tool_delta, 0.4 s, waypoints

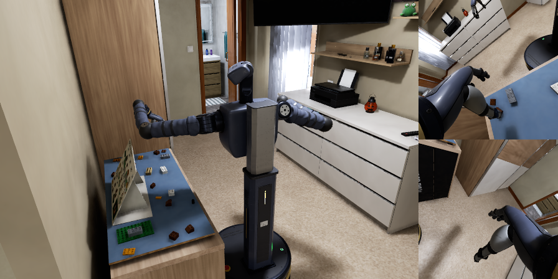R 370 746 1906, 0 100 0, -77 0 64, 96, tips 15 -12 123, 21 106 124, 4 106 125, -13 107 122, -28 104 102. L -369 704 1777, 0 100 -1, -92 0 -38, 88, tips 15 5 124, 24 -98 126, 6 -98 125, -10 -40 66, -21 -39 59. Base. Camera 1681, -2 40 92, 100 5 0

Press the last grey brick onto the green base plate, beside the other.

R500500500t500500500i500500500r500500500 L505481647500500515501t500500500m500500500r500499499l500500500 B500500500
